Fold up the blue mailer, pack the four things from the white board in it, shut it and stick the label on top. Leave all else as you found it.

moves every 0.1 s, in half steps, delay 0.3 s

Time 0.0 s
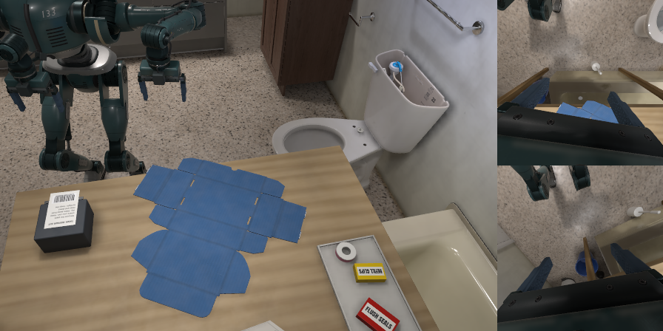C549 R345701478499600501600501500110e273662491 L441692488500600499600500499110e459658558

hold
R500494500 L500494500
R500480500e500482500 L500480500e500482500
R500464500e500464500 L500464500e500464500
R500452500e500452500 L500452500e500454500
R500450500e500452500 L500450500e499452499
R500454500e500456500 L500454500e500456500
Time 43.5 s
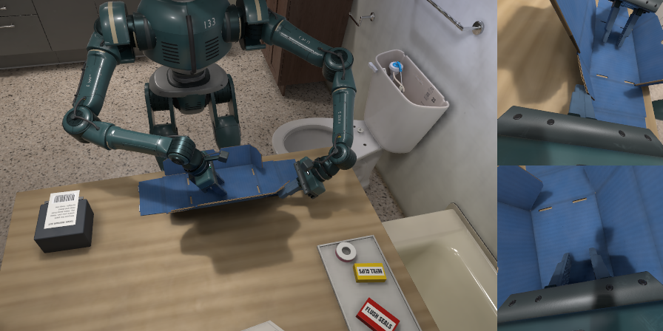C549 R489729426547587511523500403035e392682444 L530722419427567485479499598000e574661496

L431490500471488496500e506478511
L432504480480492498500e490492481
L449512470490496499500
L493506493
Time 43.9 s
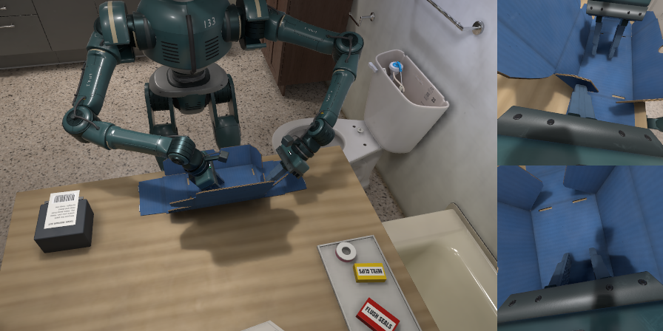C549 R489729426547587511523500403035e392682444 L519717425433565464470521593000e583655509

L537494522
L565494523
L567502512
L546506503
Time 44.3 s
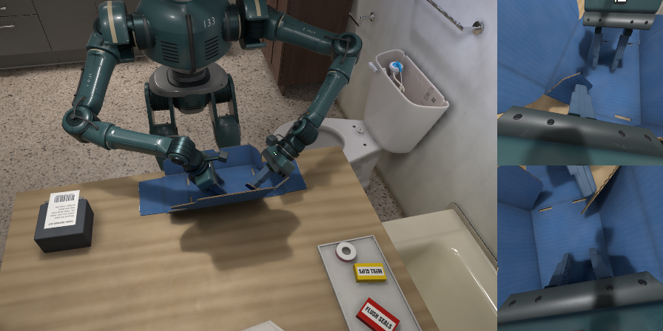C549 R489729426548587511523500403035e392682444 L513718423435563458468527591000e581654506

hold
hold
hold
L518498516528482498540
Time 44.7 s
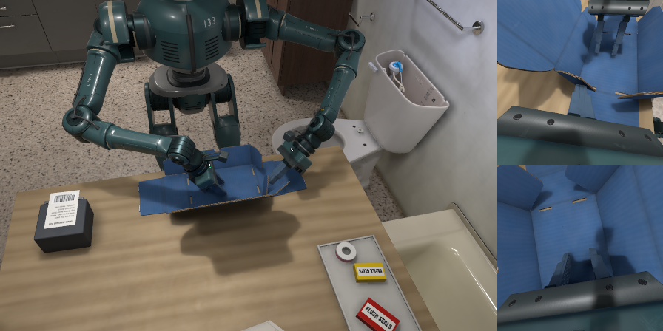C549 R489729426547587511523500403035e392682444 L524717426434562458468527591000e585656514

L533492535556462494500
L541488542565452491500
L539494540563448489500e494448498
L540502536560444489500e497474500
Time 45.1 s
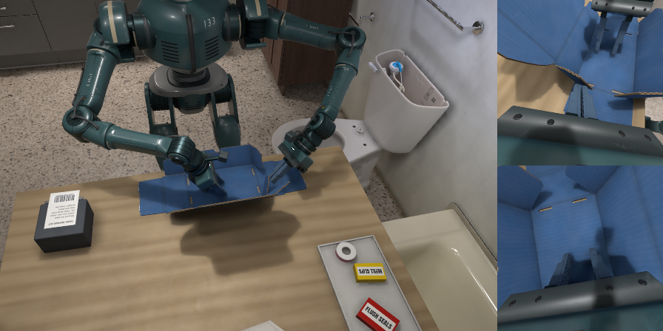C549 R489729426547587511523500403035e392682444 L526717428438569461460515590006e585654514

L540508533556440488500e497486497
L539512529552436487500e497494495
L537518525545434486500e495494490
L537526519539430486500e495500488
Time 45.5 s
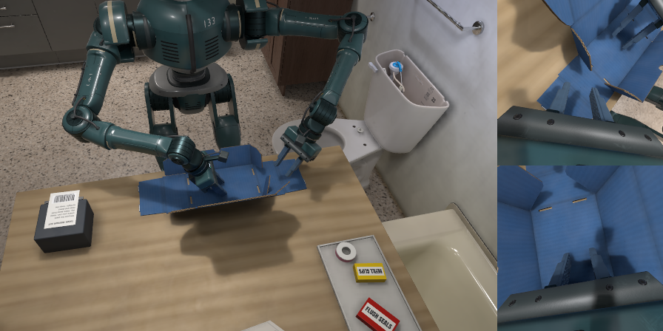C549 R489729426547587511523500403035e392682444 L534716437457587476428483567040e585643515

L536530516535428485500e493502483
L535536515530430484500e495508485
L531540514525436484500e493514481
L517540507516460491500e495514485
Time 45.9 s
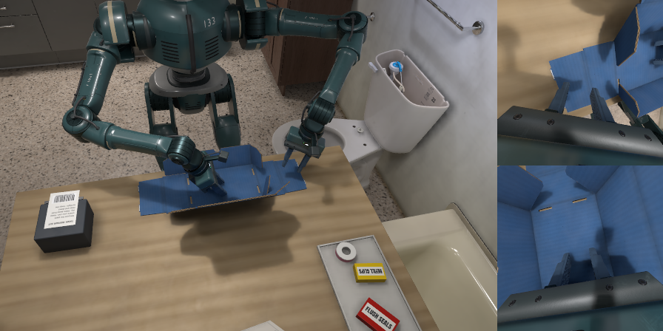C549 R489729426547587511523500403035e392682444 L542720442475596489404477518040e584642513

L506538502
L501524499
L501514499500500500500
hold
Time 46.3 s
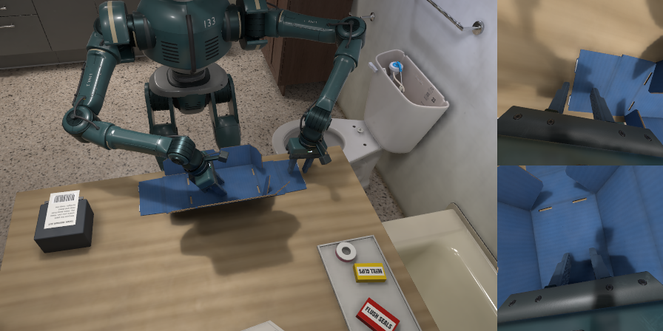C549 R489729426547587511523500403035e392682444 L547728444486599497403486479040e583644510

hold
L498508493
L492504488
L479504484
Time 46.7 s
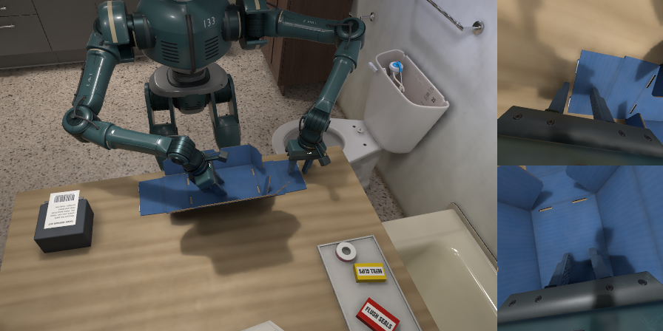C549 R489729426548587511523499403035e392682444 L547728444487599497403487478039e583644509

L471504485
L477504490
hold
hold
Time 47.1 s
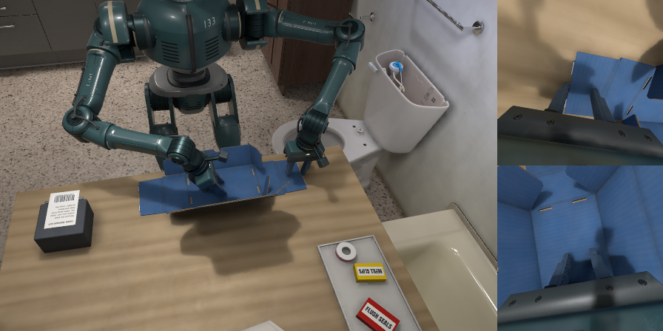C549 R489729426547587511523500403035e392682444 L545728443488599497403487478042e582644507

L483496493495502517500
L483486493492502527507
L483476493491502532500
L480466493493502529500
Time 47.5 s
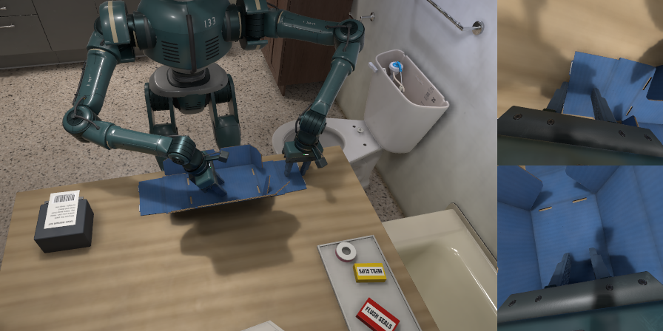C549 R489729426547588511523500403035e392682444 L545728443488599498403488478043e581644506

L473462492496500520500
L467462489
L460466488496502507500
L457474488
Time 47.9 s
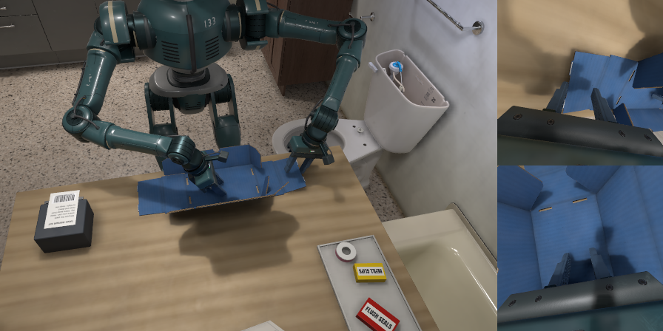C549 R488729426547588511523500403036e392682444 L544723442472596494407471479044e584646512

L473482492
R502530507 L483484493
L520490502500500503500
L562502512500500506500
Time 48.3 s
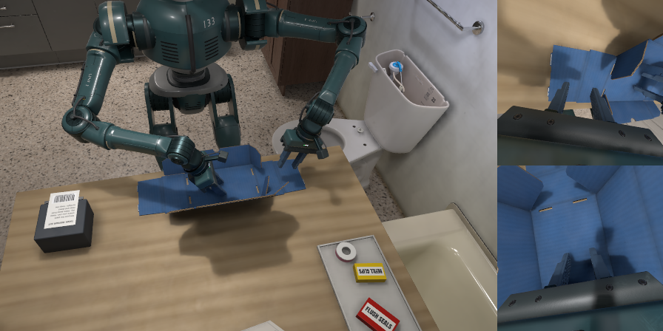C549 R488729426547588511523500403036e392682444 L537716441469595493407468480040e584644511

L572538516500500506500e516518536
L553570512499500504500e508522515
L526564504499500504500e503522503
L506538500499500504500
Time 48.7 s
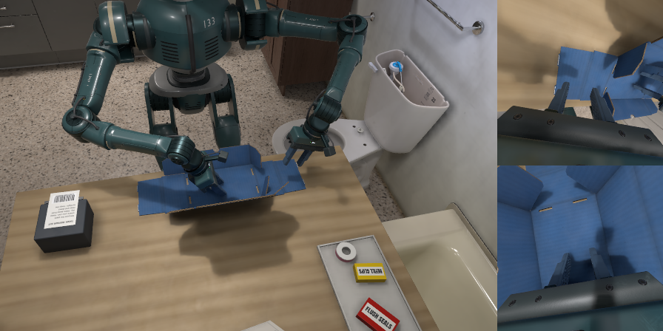C549 R488729426547588511523500403036e392682444 L543715442466594492408466480040e585645514

L497516497
hold
hold
hold
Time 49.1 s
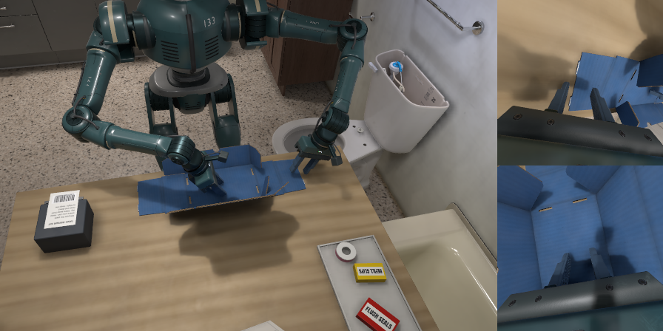C549 R488729426547588511523500403036e392682444 L548726443464593492409463480040e586649516

L500510497503500487500
L498516496507500474500
L494518495508500470500
L494520495507500471500
L496518496503502481500
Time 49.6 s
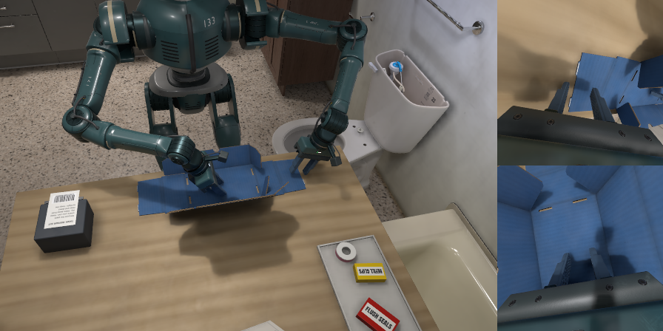C549 R488729426547588511523500403036e392682444 L548727443467594492408466480040e586648515

hold
hold
hold
L493508493
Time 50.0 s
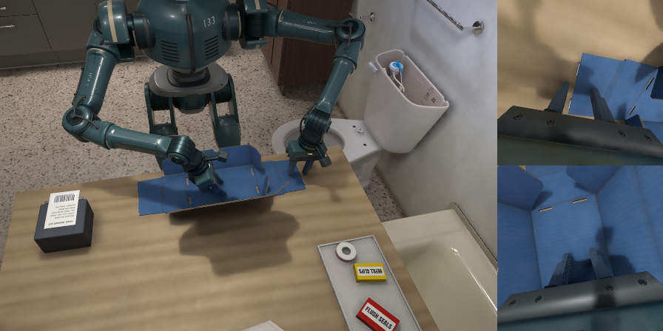C549 R488729426547588511523500403036e392682444 L547728443487599497403487478041e582645508

L487504494
L474502490
L468502491
L477504493500500503500
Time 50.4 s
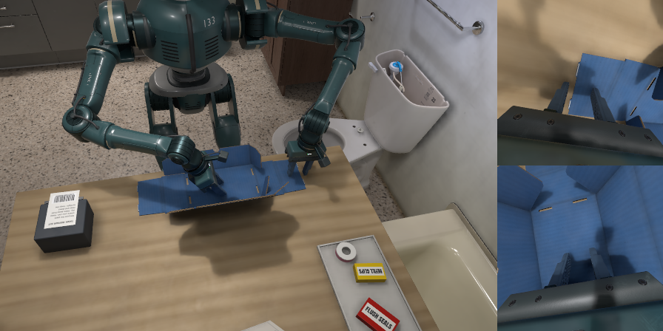C549 R488729426547588511523500403036e392682444 L547728443488599497403488479041e582645508

hold
hold
L481494494497502519500
L480486493495502530505
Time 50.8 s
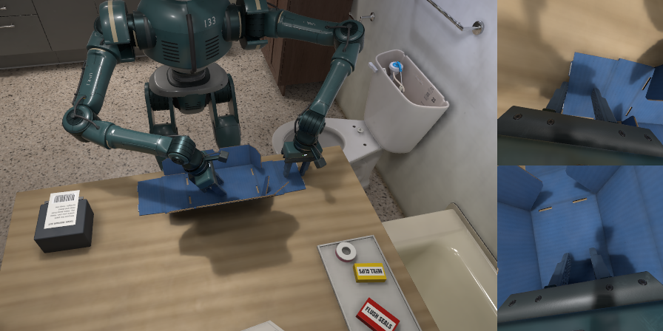C549 R488729426546588511523500403036e392682444 L544728442489599497403489478044e581644506

L478476494492500533500
L475470492493500529500
L468466491496502520500
L461464490497502513500
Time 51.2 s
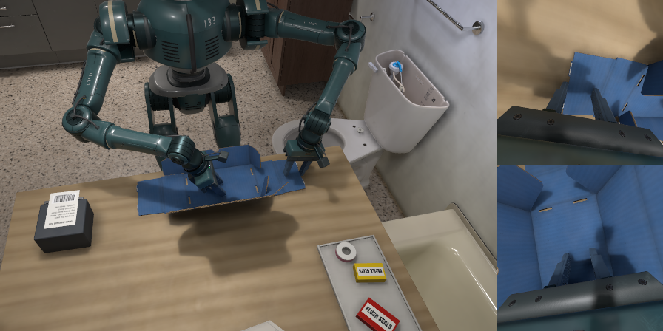C549 R488729426546588511523500403036e392682444 L544727442479598496405479479044e582646508

L458468490
L457478488
L457488488e494490489
L464496489
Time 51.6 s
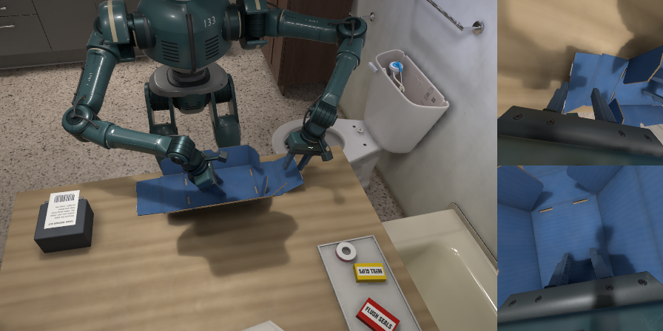C549 R488729426546588511523500403036e392681444 L541718441472596493407471479043e584645512

L506504500499502510500
L550514510499502510500
L566544513498500509500
L552568511498500506500
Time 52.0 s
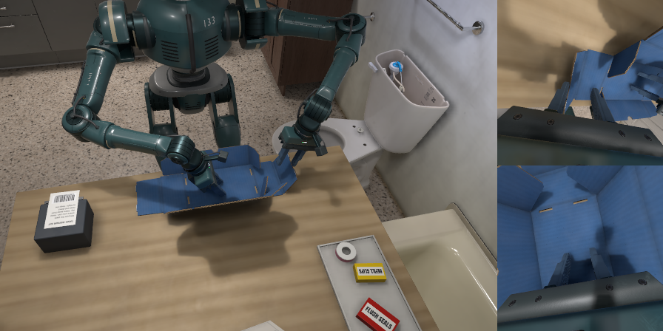C549 R488729426546588511523500403036e392682444 L536713440470595493407470480040e583642510

L527564505500500506500
L508538500500500506500
L500516497
hold
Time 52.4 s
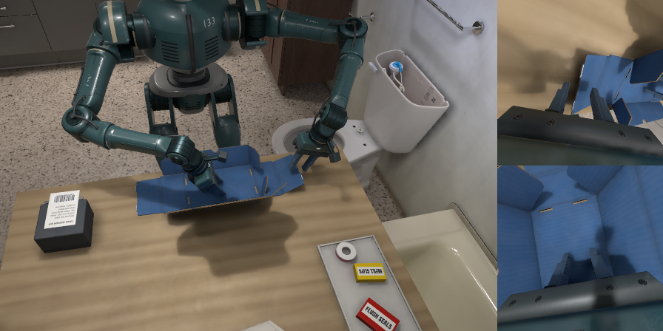C549 R488729426546588511523500403036e392682444 L547723443465593492409464480039e586647516

hold
L494504498499500504500
L488506495498500509500
L484504494498498509500
L480502493499500510500
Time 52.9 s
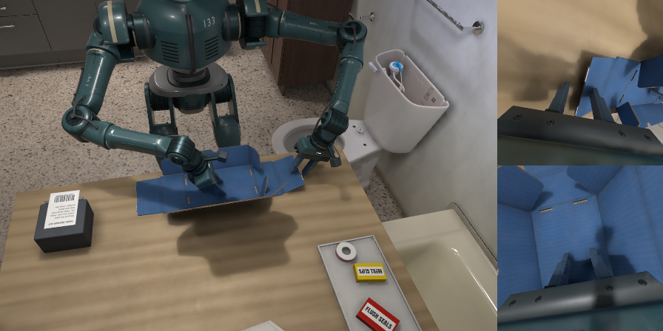C549 R488729426546588511523500403036e392682444 L547726443463593492409463480039e586650516

L481490494497500519500
L486474495494500524500
L487468494494500522500
L480474493497500516500
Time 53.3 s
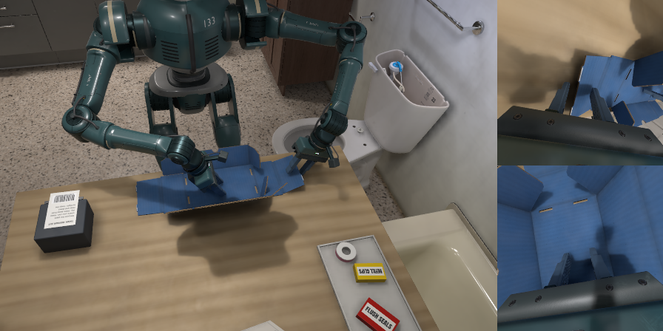C549 R488729427546588511523500403036e392682444 L544726442458590491412457481040e586651516

L467476489499500510500
L455472487e493484483
L452464487500500500500
L457460488500500497500
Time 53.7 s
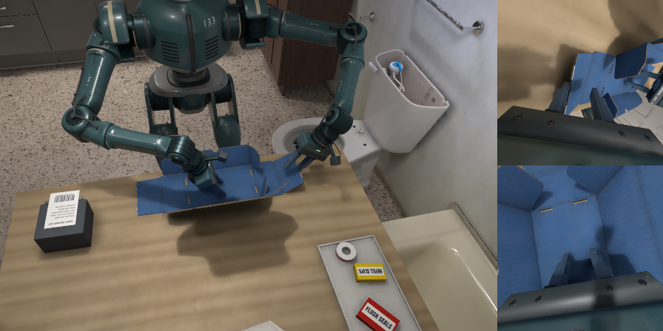C549 R488729427546588511523500403036e392682444 L540720441445583488419444482040e587652518

L455458487502500494500
L454460486504500490500
L450466485503500487500
L447472485503500487500
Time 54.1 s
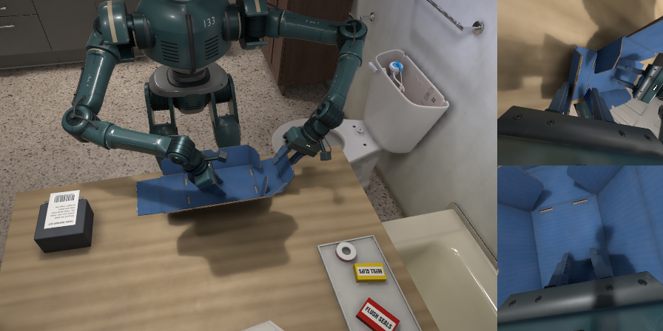C549 R488729427546588511523500403036e392682444 L531712439445582487419443483040e586648515

L442482484502500489500
L442490484502500489500
L442498484502500491500e463472451
L450500485502500491500e465474458
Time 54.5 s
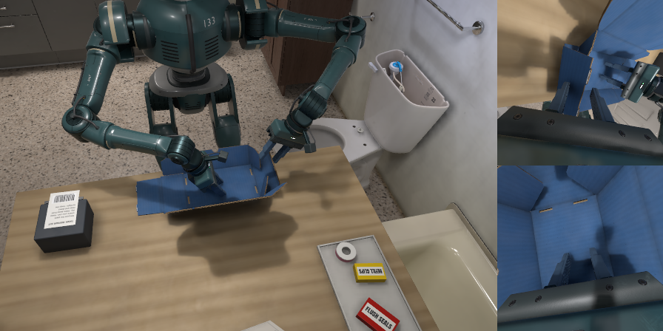C549 R488729427546588511523500403036e392682444 L520704437453587490415452481040e582642507

L497498495
L546494506
L572496513500500500500
L575500515
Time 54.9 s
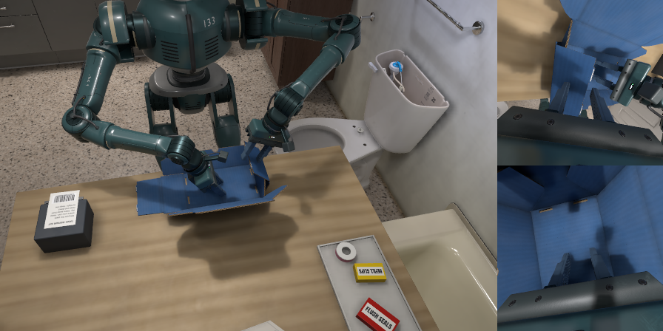C549 R488729427546588511523500403036e392682444 L507702434460591491411459481039e574636498

L575504515501500496500
L569504513501500496500
L544504507
L517502502501500499500
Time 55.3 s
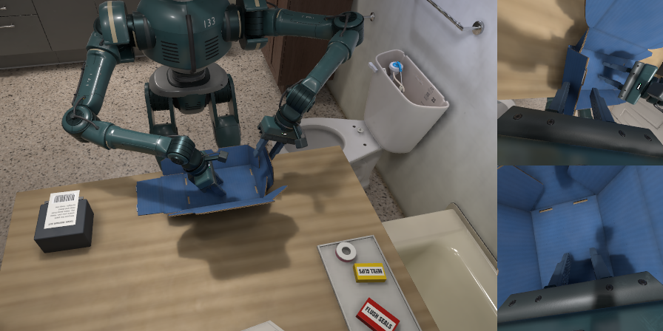C549 R488729427546588511523500403036e392682444 L519701437461592491410460481039e579637505

L503502497
hold
hold
R496492504499498501464 L496466496497510500496
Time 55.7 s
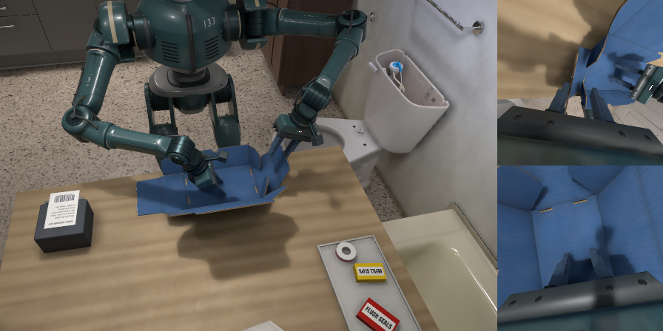C549 R488729427546588511523500403036e392682444 L529701439463593491410462480039e582639510

R485456505 L487434491492524500500
R469420507497500497500 L464444487480548498500e488480484
R451412516497500495500 L442478484470570498500e481490467
R434426532495502490500 L432500477466582496500
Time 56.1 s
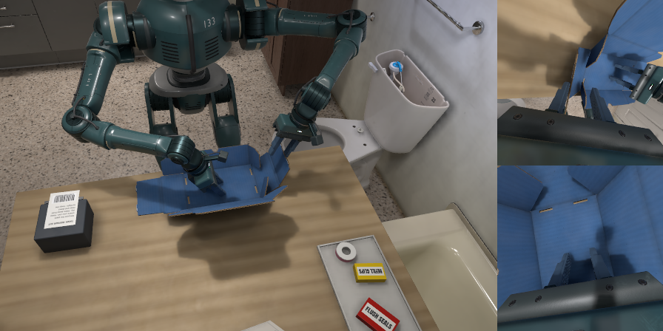C549 R488729427546588512523501403036e392681444 L529699439463593492409462483038e582638510

R419440551496504486500 L432506474464582495500
R410450562496504483500 L429512477463582497500
R409458566495502482500 L426524477463580499500
R409476569495502479500 L425550473463578499500
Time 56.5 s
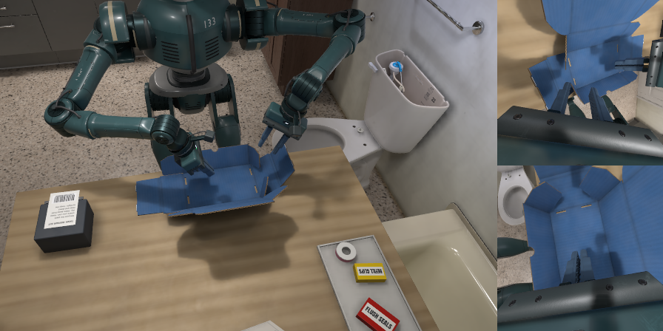C549 R478712431549587509522497403000e379675445 L518691435461592492412466532035e578636504

R409496572494502476500 L422574471464572498500
R412522572496502472500 L426590475470560500500e462546450
R424548564496502472500 L438596480477544501500
R451580534496502480500 L460596488486524501500
